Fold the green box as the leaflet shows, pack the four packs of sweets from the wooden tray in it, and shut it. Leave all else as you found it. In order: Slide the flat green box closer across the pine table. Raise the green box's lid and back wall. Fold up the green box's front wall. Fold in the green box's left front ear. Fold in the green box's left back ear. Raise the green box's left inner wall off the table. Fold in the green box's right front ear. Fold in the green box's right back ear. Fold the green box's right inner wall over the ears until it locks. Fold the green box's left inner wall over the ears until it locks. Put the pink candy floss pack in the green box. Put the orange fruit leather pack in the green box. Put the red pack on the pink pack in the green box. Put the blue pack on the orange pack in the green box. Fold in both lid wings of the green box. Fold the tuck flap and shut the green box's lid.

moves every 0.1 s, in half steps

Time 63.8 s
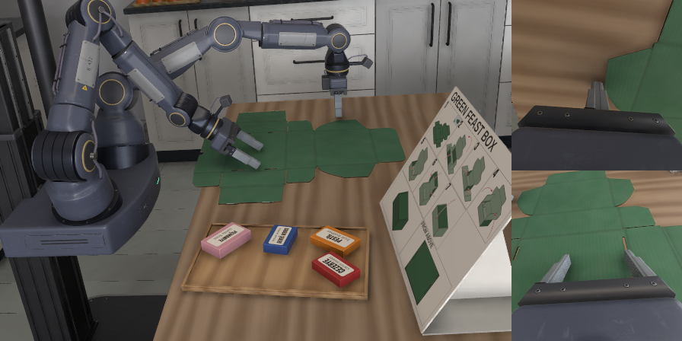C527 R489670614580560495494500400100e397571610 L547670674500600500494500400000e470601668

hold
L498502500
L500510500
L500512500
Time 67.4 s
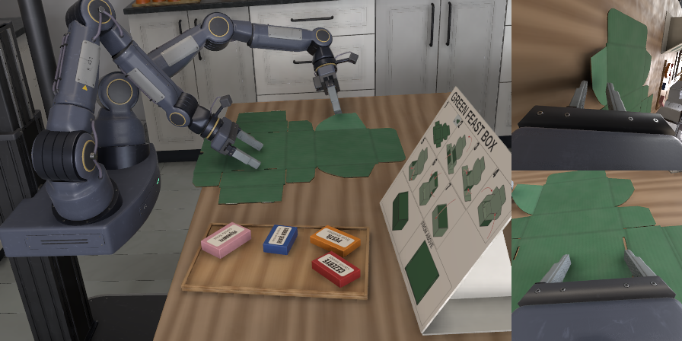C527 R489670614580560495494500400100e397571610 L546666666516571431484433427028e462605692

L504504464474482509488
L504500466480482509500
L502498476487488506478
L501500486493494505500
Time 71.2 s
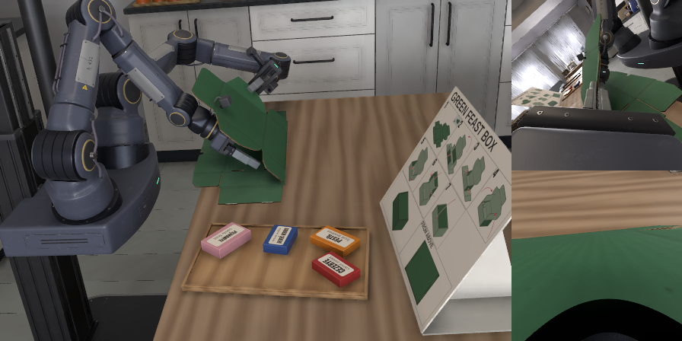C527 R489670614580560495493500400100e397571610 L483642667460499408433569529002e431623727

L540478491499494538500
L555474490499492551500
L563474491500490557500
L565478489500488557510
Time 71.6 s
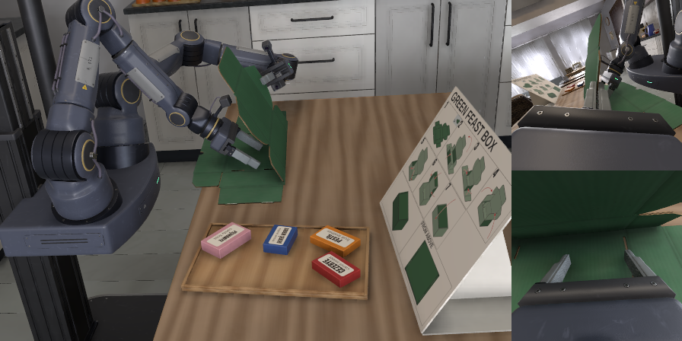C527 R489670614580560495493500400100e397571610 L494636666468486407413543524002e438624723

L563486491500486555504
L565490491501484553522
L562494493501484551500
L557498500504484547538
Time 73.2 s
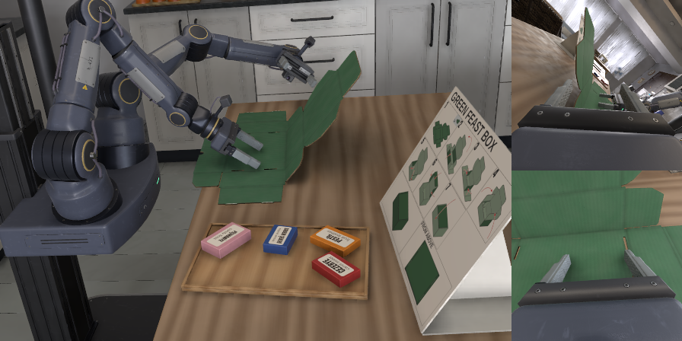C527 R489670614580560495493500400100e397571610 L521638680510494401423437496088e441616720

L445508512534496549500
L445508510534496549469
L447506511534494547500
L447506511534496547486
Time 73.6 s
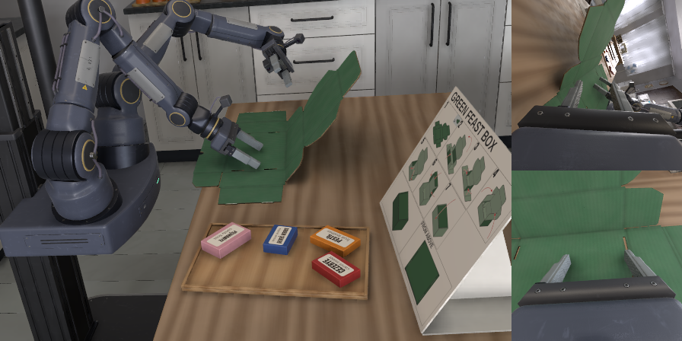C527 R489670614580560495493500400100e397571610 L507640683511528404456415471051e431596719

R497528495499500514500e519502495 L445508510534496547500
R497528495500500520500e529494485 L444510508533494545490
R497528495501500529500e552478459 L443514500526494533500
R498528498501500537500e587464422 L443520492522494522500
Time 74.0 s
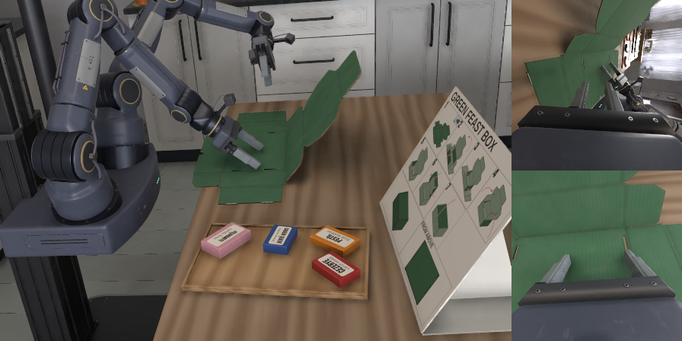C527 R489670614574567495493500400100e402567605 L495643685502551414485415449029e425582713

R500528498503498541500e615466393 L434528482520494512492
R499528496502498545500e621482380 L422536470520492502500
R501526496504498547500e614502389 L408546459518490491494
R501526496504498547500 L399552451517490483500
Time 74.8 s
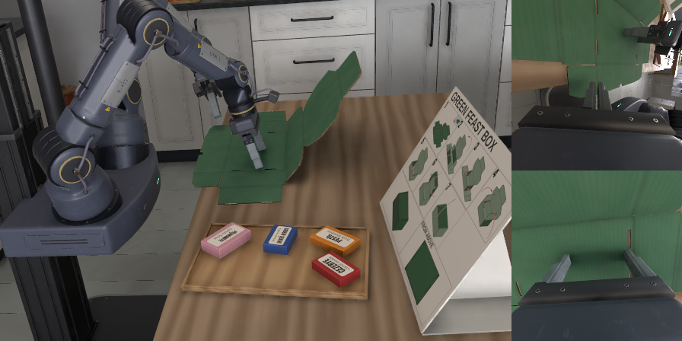C527 R489671614520598498493500400100e439568565 L456663668523569431485433427002e400558695

R501520496502498535500 L422552447511492482495
R501520496502500525500 L448548452508494487500
R499518496501500514500 L475544457505498493500
L501540464
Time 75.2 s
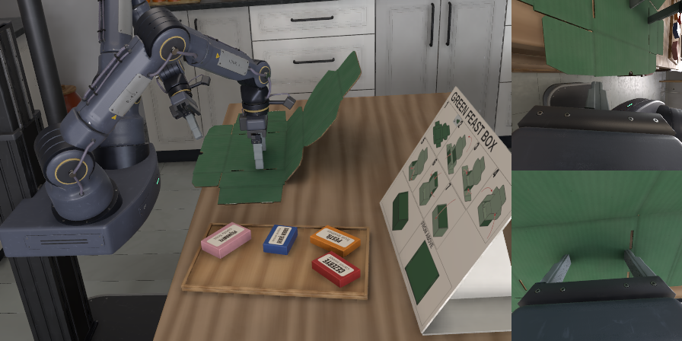C527 R489672614500600500494500400100e446574562 L444674658534570437482440422000e399559696

L512532470502500500500
L512522478
L506510487
hold
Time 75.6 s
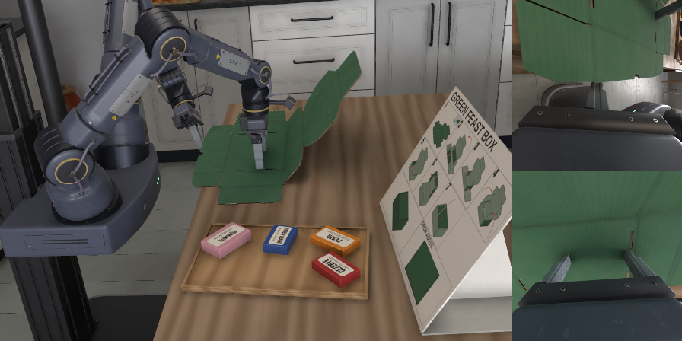C527 R489672614500600500494500400100e446574562 L446679653534571438482440422000e402565704

L500500498
hold
hold
L505496497500500498500
L511492498499498496500
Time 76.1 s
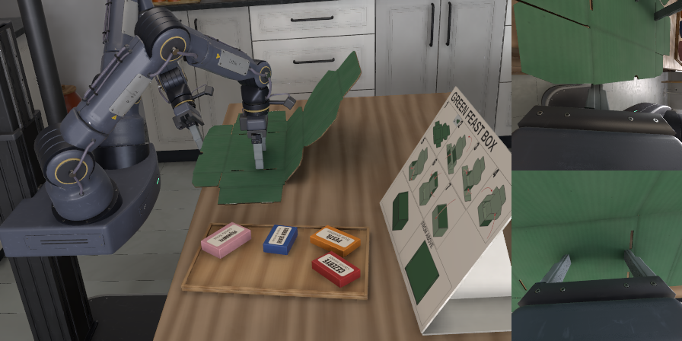C527 R489672614500600500494500400100e446574562 L447679653535570438482440422000e402565704

L513484498501498494500
L511476496
L507466493506500503500
L510458492511500508500
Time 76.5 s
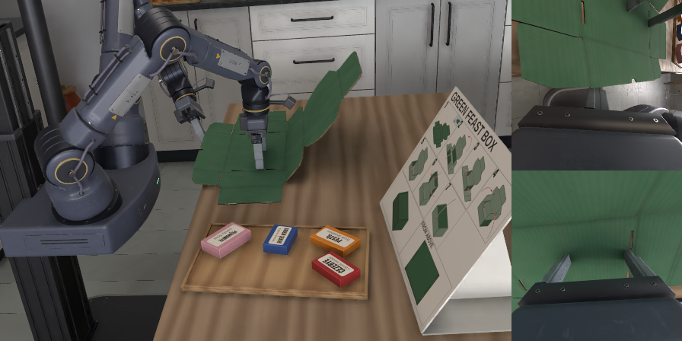C527 R490672614500600500493500400100e446574562 L449673653535573441482443420000e400560697

L515454486518502513500
L519452483523502518500
R496516497 L528452483525502521500
L533456484525502521500
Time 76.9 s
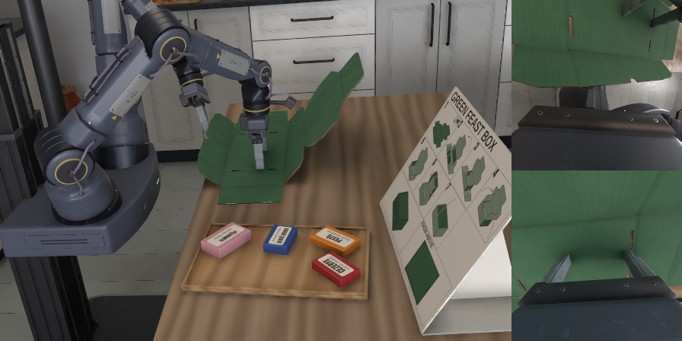C527 R490672614501600500493500400100e446574562 L453663650523586454488455411000e394551679

L545462486523500516500
L553470487518500511500
L560476495511500506500
L565484500506500503500
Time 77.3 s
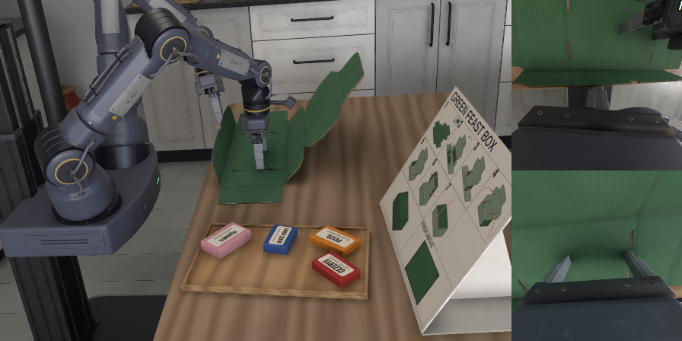C527 R490672614501600500493500400100e446574562 L464658648515592464491465407000e396553683

L565494502
L561506501e555534555
L553518497e556536549
L543524496e552532536
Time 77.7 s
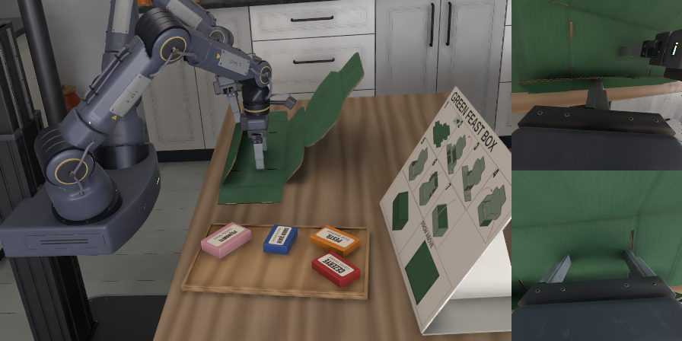C527 R490672614501600500493500400100e446574562 L476660648514592464491465407000e408559694

L535528496e546528525
L527524497e538522517
L519516497e525516511
L511510498
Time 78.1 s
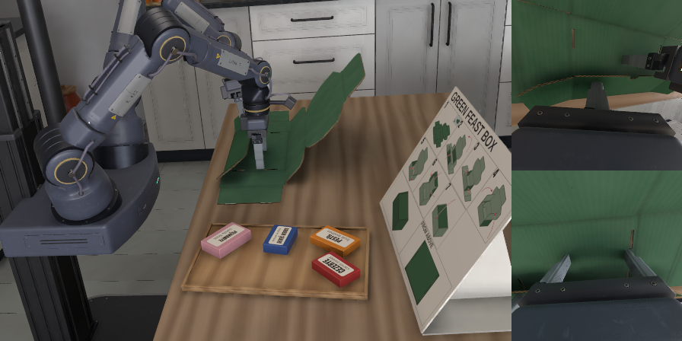C527 R490672614501600500493500400100e446574562 L480663648514592465491466407000e415563698

L492496499
L476482500
L459474501
L445474502
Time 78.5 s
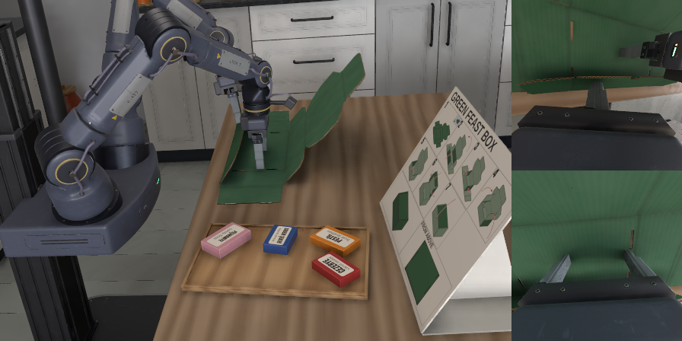C527 R490672614500600500493500400100e446574562 L474658648515592464491466407000e408560694

L435484500
L432498496
L432510496
L435520498
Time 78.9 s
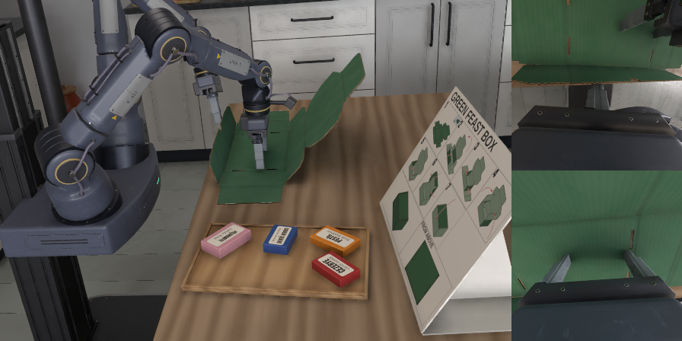C527 R490672614501600500493500400100e446574562 L459659648515592465491466407000e395552682

L448526515497500504500
L461526534492502509500
L477524557486504512500
L492520576479504514500
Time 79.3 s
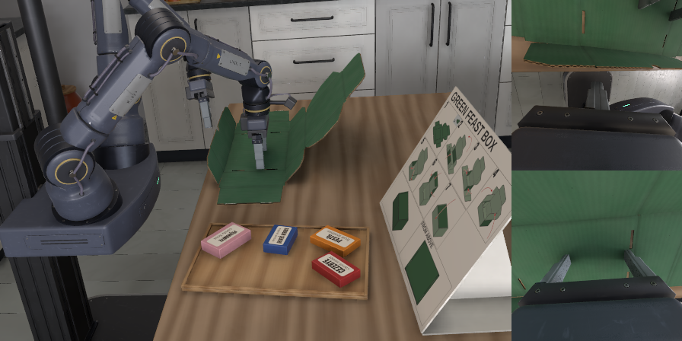C527 R490672614501600500493500400100e446574562 L453664657509590457492457410000e395552682

L499520585477504516500
L500520579479506516500
L499516563485504514500
L500510547490502510500
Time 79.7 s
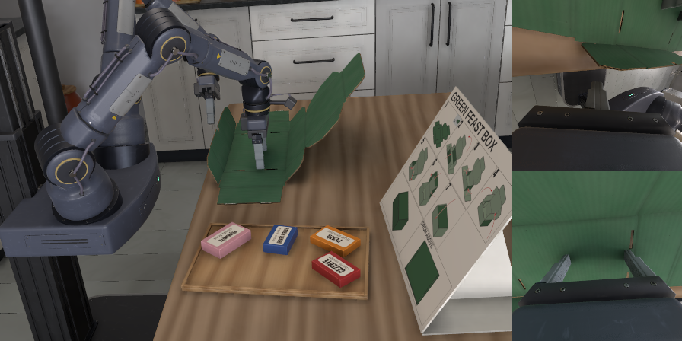C527 R490672614501600500493500400100e446574562 L453668673498583444495444417000e402561698

L500504522495502505500
hold
hold
hold
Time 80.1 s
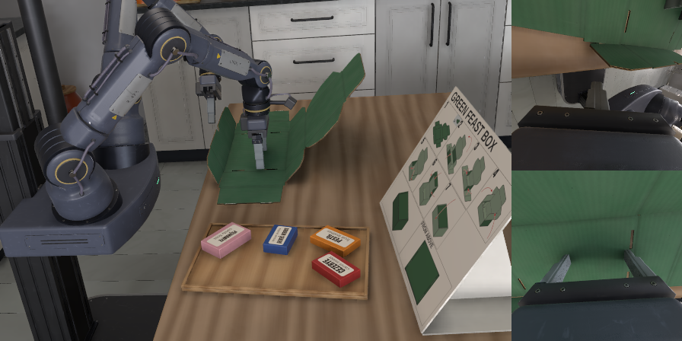C527 R490672614501600500493500400100e446574562 L453669675496582443495442418000e403563701

hold
hold
L499498496
hold
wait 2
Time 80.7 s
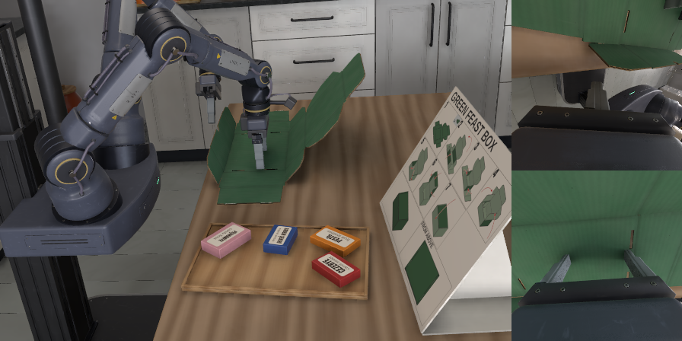C527 R490672614501600500493500400100e446574562 L453669675496582443495443418000e403562700

L515498497
L531496496502500500500
L552496493504502499500e522522522
L567496492504504499500
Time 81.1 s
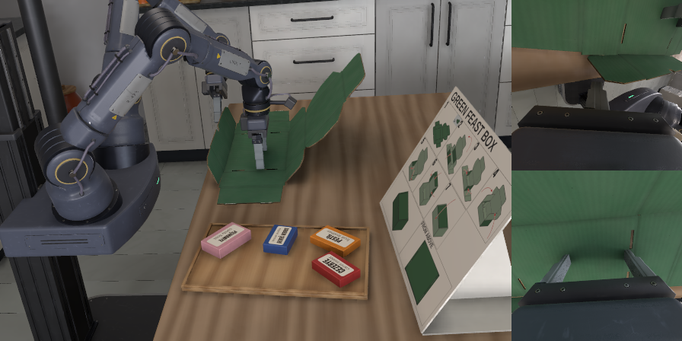C527 R490672614501600500493500400100e446574562 L460668674496583444494444418000e406565703

L573494489506502499500
L572492483508502499500
L564486471513500498500
L555482457515500497500
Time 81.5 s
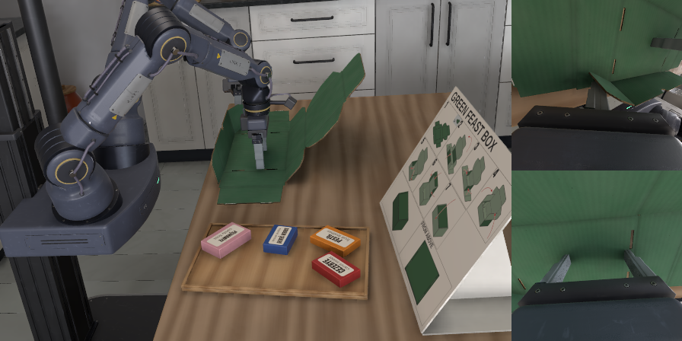C527 R490672614501600500493500400100e446574562 L474667672495585448493448415000e415569705

L541482442517500497500
L524488433516500499500
L503494427513500498500
L485500428507498497500
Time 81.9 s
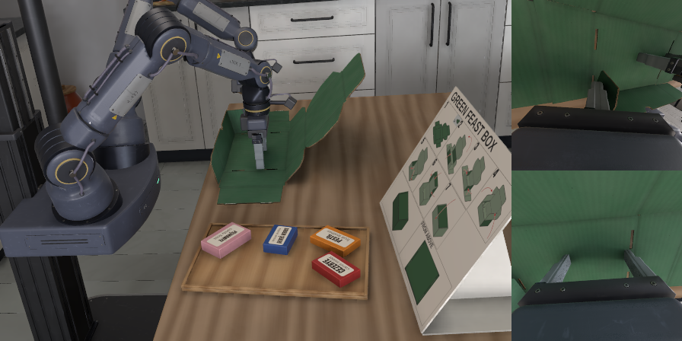C527 R490672614500600500493500400100e446574562 L481664657496591460492460409000e421567699

L470506442502498498500
L461510456
L465510471
L475506481
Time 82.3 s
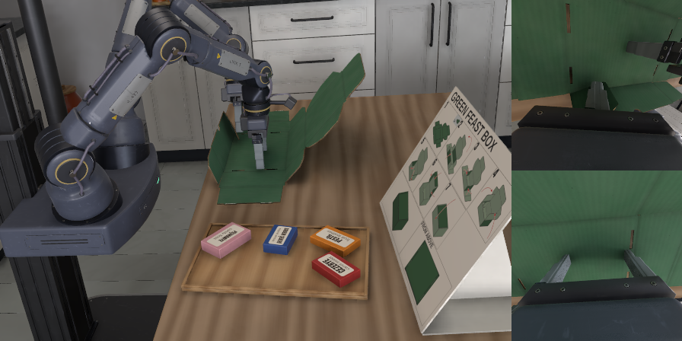C527 R490672614501600500493500400100e446574562 L474666647497592461493461408000e420564696

L487502492
L496500497
L511496508
L523492520
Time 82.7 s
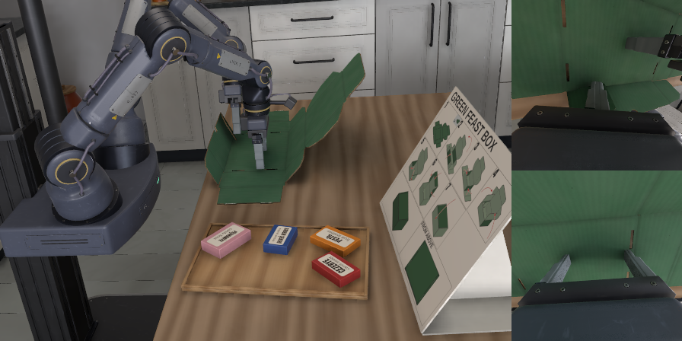C527 R490672614501600500493500400100e446574562 L474666647497592461493461408000e420564696

L534488537
L539488554498500500500
L528492572494500501500
L516500582487500502500e493526537
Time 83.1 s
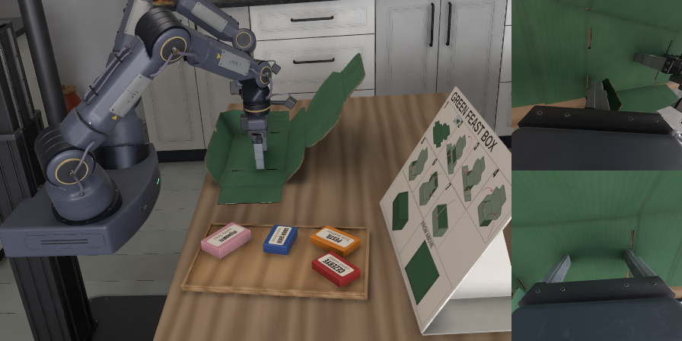C527 R490672614500600500493500400100e446574562 L481664658497591459493458409000e421567699

L531504577486500501500e510540545
L557508567486500501500
L577508557486500501500
L586508550486500499500
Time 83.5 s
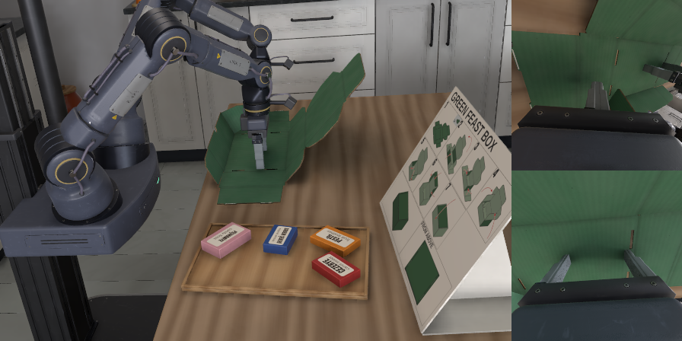C527 R490672614501600500493500400100e446574562 L493666674495585448493448415000e427578708

L589508536490500500500
L595508527494500501500
L599506514496500499500
L597506501
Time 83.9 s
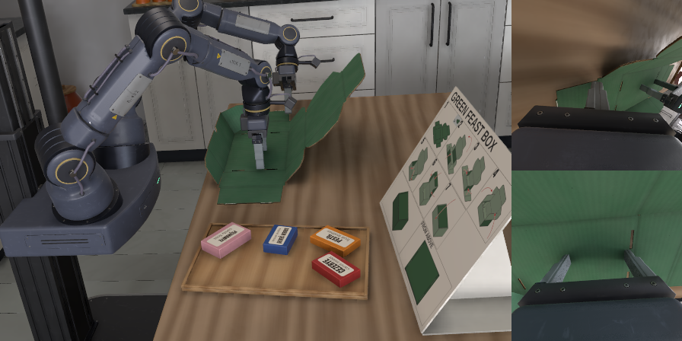C527 R490672614500600500493500400100e446574562 L513668680495582443493442419000e443594709

L582504482
L560502462
L519498451
L482498452503498496500
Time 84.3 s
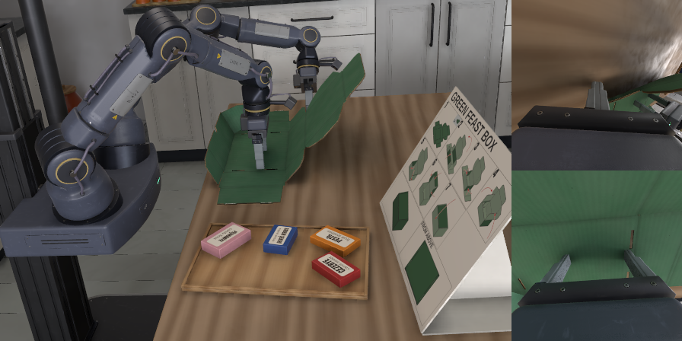C527 R490672614500600500493500400100e446573562 L526669674495582443493442419000e453601703

L447496470505498493500
L426492484507498493500e432438526
L415490474510498492500e424432517
L432468473513496484500e421418496
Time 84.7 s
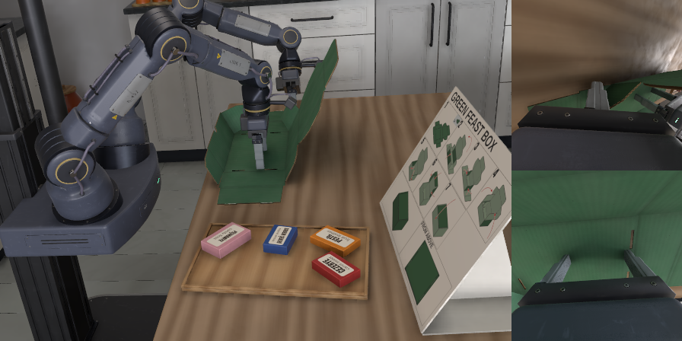C527 R490672614500600500493500400100e446574562 L512667669501585447492447415000e440587707

L443462457515496482500
L456470441515496482500
L475484426513496484500
L492498423510496488500
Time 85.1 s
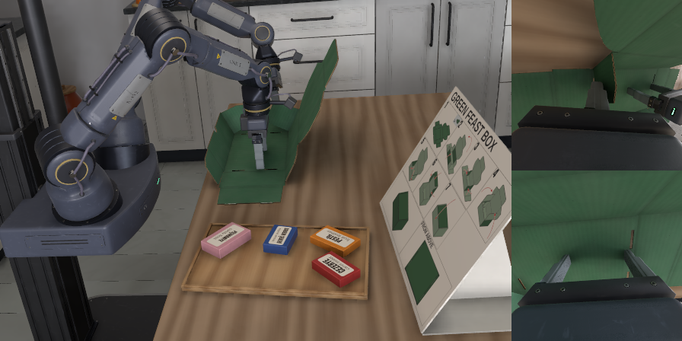C527 R490672614501600500493500400100e446574562 L503661657515589457489459410000e428572700

L509512428
L521522441
L524524458
L519516475500500500500
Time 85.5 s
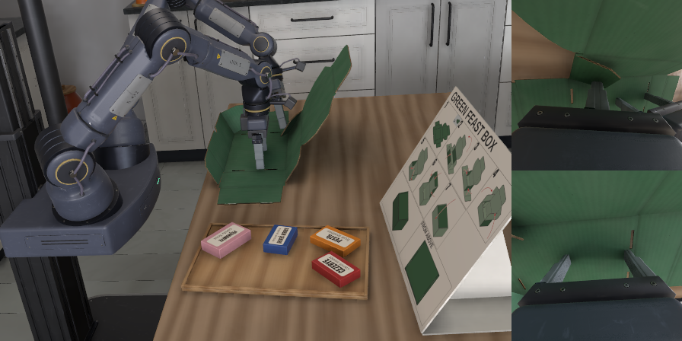C527 R490672614500600500493500400100e446574562 L507665644517590459488461409000e435573696

L508508489
L500502498
L490492510
L480482523
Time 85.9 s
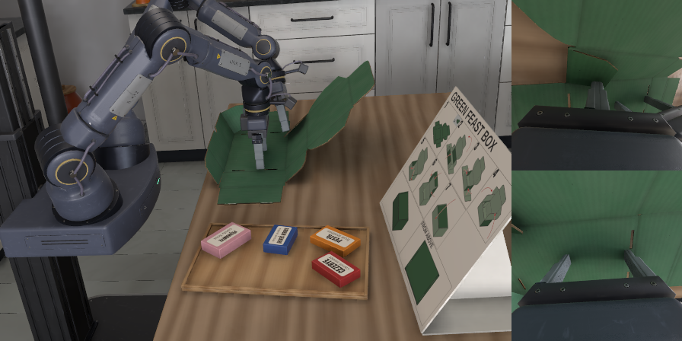C527 R490672614500600500493500400100e446574562 L507665644517590459488461409000e436573696

L474474544
L474474562497502504500
L488486577494504509500
L500498587494504513500
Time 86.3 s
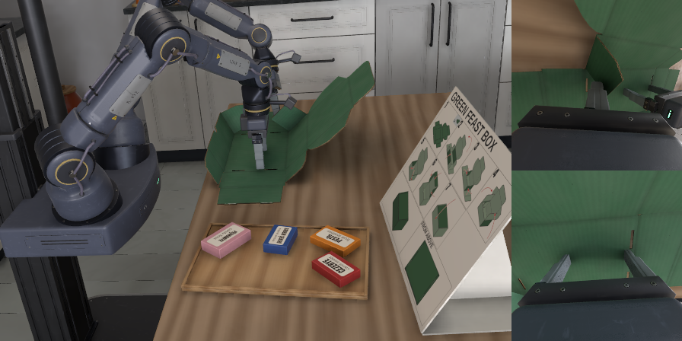C527 R490672614501600500493500400100e446574562 L503661657514589457488459410000e428571700

L491506594501504516500e503526529
L474510597511504518500
L469512594521502516500
L470512588526502513500
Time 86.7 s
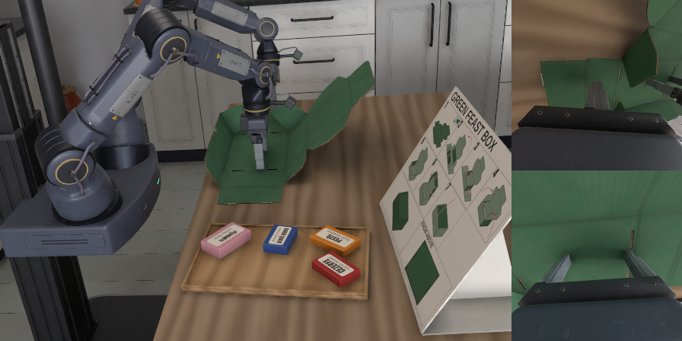C527 R490672614500600500493500400100e446574562 L499663678502593463491463407000e428574704

L475510581531500508500
L478510577534500502500
L484510566535500498500
L487514561533500498500
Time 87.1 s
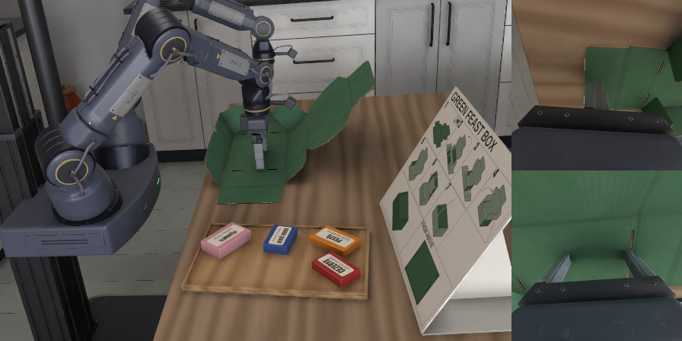C527 R490672614501600500493500400100e446574562 L494666695499599486492486401000e426571701

L494520546525500498500
L497524528516500499500
L500514512
hold
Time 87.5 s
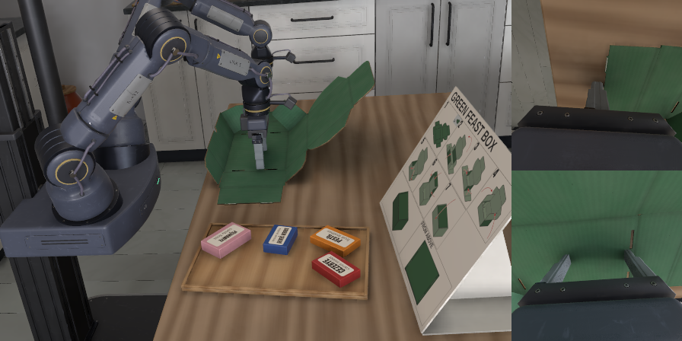C527 R490672614500600500493500400100e446574562 L494670702500600500492499400000e427571700

hold
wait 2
L496506497
L494514497
L495514495
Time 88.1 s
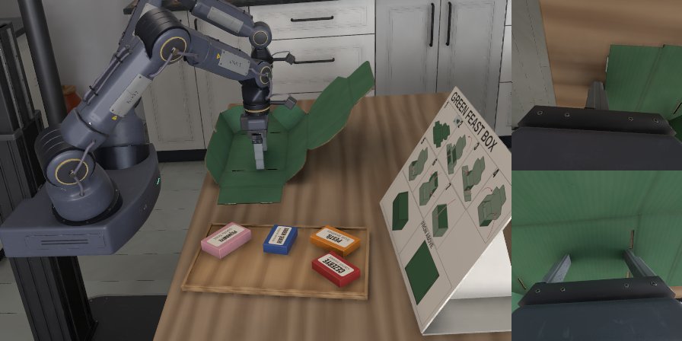C527 R490672614500600500493500400100e446574562 L493672702500600500492500400000e427571701

L497508491
L498504489
L498502487
L499502484500500500500
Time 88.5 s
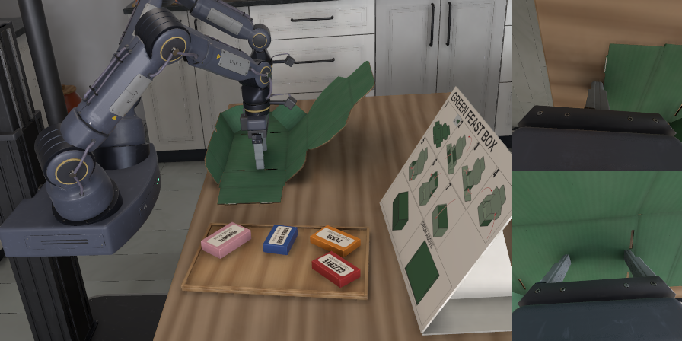C527 R490672614501600500493500400100e446574562 L493673701500600500492500400000e428571700

L499500484
L498498487
L498496487
L498494487
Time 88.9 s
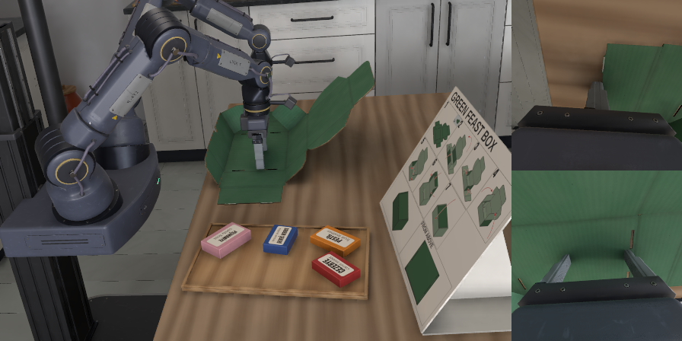C527 R490672614500600500493500400100e446574562 L493672701500600501492501400000e427571700

L498490487
L498488487
L498486487
L498484487
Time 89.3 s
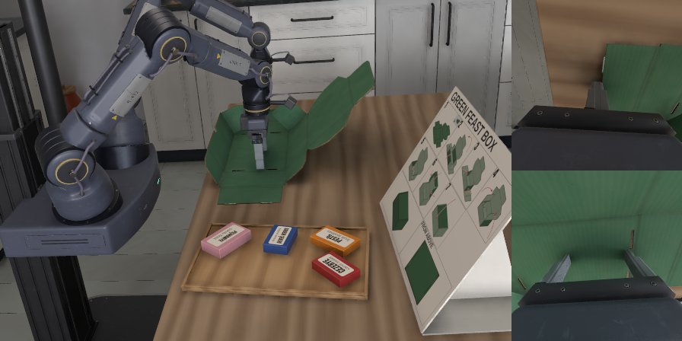C527 R490672614500600500493500400100e446574562 L493670700500600501492501400000e427570699

L499482486
L499478486
L497474483
L498470479
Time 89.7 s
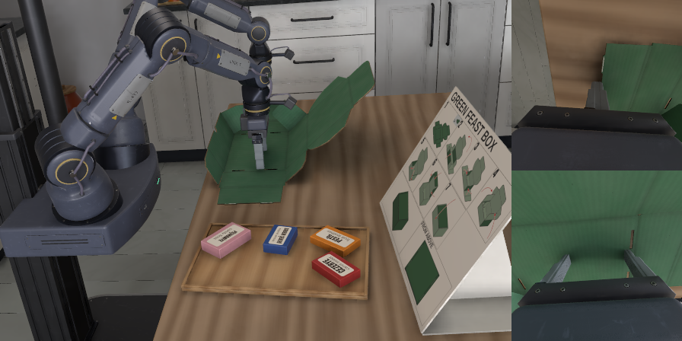C527 R490672614500600500493500400100e446574562 L493666699500600501492501400000e425568698

L497468473
L498466467e487490496
L497466463
L495470458
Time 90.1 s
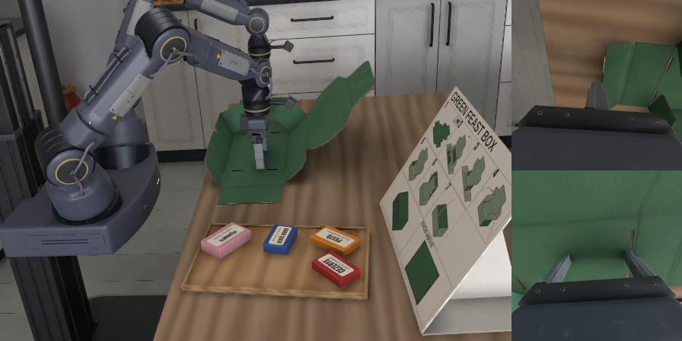C527 R490672614501600500493500400100e446574562 L493658695500600501492501400000e422565696

L496476455
L496482455
L497486463498500500516
L497480481
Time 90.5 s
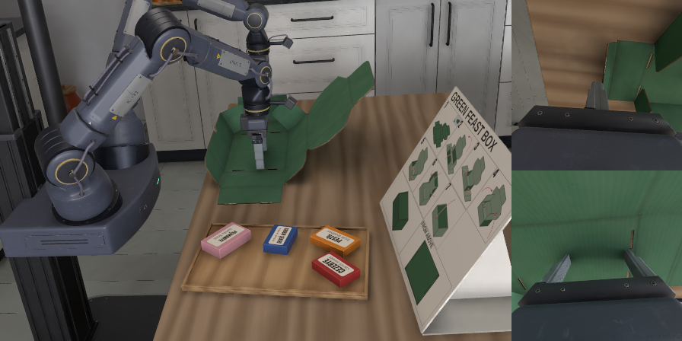C527 R490672614500600500493500400100e446574562 L492654687500600501492501400000e421563694

L500474502498500500540
L502476533
L503482551
L501490539
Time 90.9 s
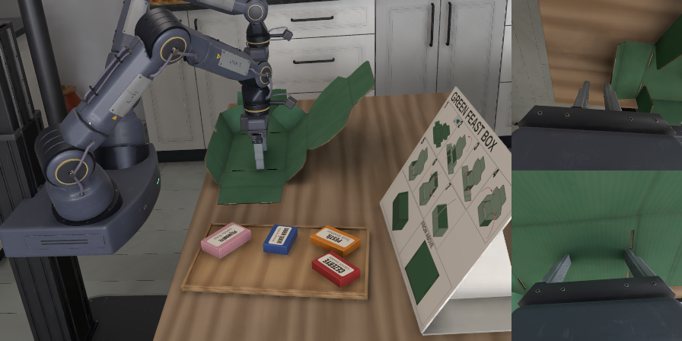C527 R490672614500600500493500400100e446574562 L492650693500600500492500400032e419563694

hold
hold
hold
hold
hold
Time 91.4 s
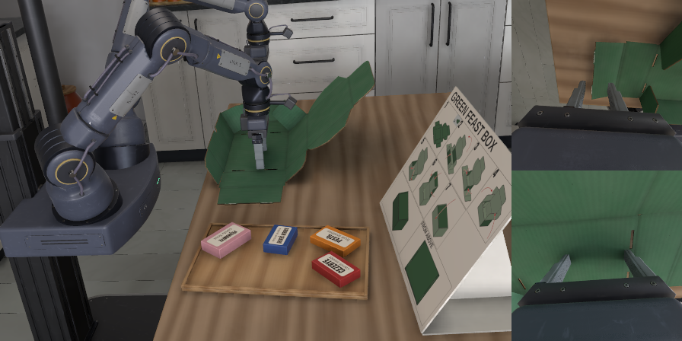C527 R490672614500600500493500400100e446574562 L493649694500600500492500400040e419563694

L498506498500500500503
L499520496500500500508
L501538492
L502554488500500500507
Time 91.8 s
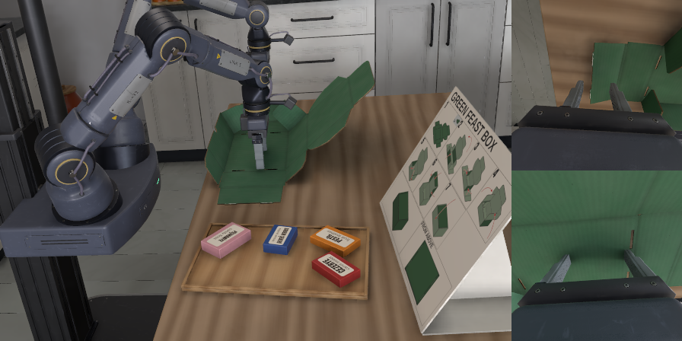C527 R490672614500600500493500400100e446574562 L493654694500600500492500400048e421564695

L502564488
L502562488500500500491
L501544482
L500514478502500498477
